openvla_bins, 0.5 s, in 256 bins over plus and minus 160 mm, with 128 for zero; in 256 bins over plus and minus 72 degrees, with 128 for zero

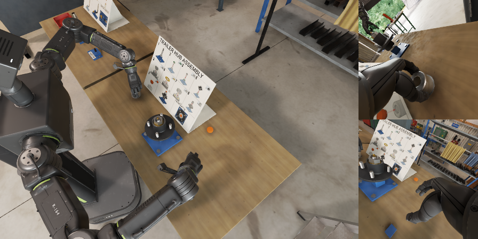R 20 168 787, -24 33 92, 62 -67 40, 55, tips 13 6 105, 20 73 105, 6 73 105, -8 34 55, -18 33 50. L -247 -154 1183, 4 54 84, -28 -80 53, 45, tips 13 -10 104, 20 -67 105, 5 -67 106, -8 -34 55, -18 -33 50. Base. Camera 936, -3 -54 -84

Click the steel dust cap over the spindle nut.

128 128 128 128 128 128 172 128 128 128 128 128 128 128 128 128 128 128 128 128 128 128 130 120 110 128 128 128 86 129 112 121 127 138 126 128 137 125 129 128 126 129 128 126 128 128 128
